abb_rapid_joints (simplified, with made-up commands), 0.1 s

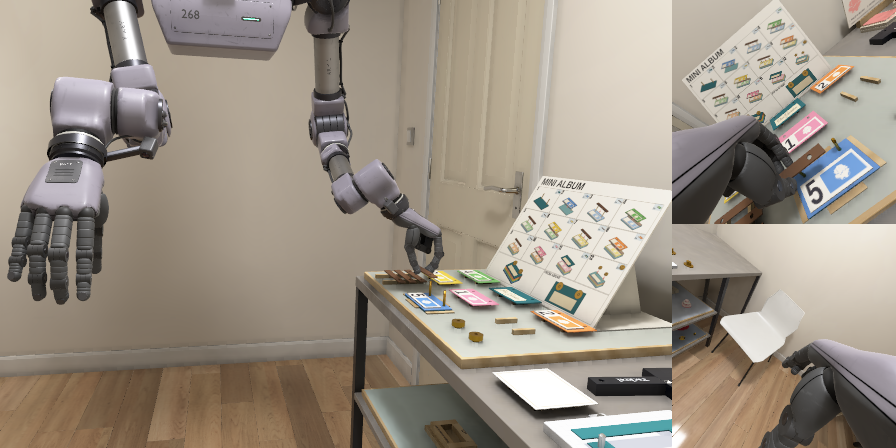R joints 21 -12 73 -14 -58 4, 607 -172 992, 0 0 -100, 100 0 0, 96, tips 15 -12 123, 26 105 124, 5 106 125, -16 106 122, -40 102 103. L joints -33 8 100 -35 -71 105, 188 427 886, 0 4 -100, -5 -100 -4, 12, tips 15 -34 124, 22 -61 125, 5 -61 125, -12 -43 57, -28 -39 52. Torso joints 749. Base. Camera 1258 -31 1154, -96 23 -15, 23 97 3
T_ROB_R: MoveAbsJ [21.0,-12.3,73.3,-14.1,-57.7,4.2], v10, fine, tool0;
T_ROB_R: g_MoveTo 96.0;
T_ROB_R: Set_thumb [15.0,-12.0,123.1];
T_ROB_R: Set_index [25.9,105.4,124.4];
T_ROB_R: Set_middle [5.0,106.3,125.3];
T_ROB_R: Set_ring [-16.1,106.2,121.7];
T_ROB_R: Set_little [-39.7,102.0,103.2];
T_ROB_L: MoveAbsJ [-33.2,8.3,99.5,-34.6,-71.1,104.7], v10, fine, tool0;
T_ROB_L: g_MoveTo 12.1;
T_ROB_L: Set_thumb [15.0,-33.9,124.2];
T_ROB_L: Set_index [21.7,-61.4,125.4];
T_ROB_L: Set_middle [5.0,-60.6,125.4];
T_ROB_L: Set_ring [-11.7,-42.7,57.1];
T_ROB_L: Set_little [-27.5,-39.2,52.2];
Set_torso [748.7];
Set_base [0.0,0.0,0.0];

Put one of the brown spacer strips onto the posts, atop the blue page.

T_ROB_R: MoveAbsJ [21.0,-12.3,73.3,-14.0,-57.8,4.2], v10, fine, tool0;
T_ROB_L: MoveAbsJ [-28.2,9.8,96.1,-32.8,-71.5,102.5], v300, fine, tool0;
T_ROB_L: g_MoveTo 0.0;
T_ROB_L: Set_thumb [15.7,-41.5,122.1];
T_ROB_L: Set_index [21.7,-57.3,124.3];
T_ROB_L: Set_middle [5.0,-57.4,124.1];
T_ROB_L: Set_ring [-11.5,-42.8,57.1];
T_ROB_L: Set_little [-27.3,-39.2,52.1];
Set_base [0.1,-0.1,0.0];
